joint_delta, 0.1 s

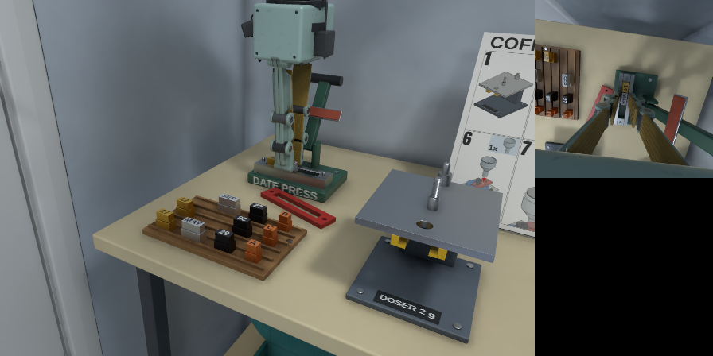R joints 48 58 77 0 45 132, 656 -694 61, -1 0 -100, 1 -100 0, 24. Torso joints 153. Camera 354 -97 324, 45 -79 -42, -86 -51 2

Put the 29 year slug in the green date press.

R500491502501506500500
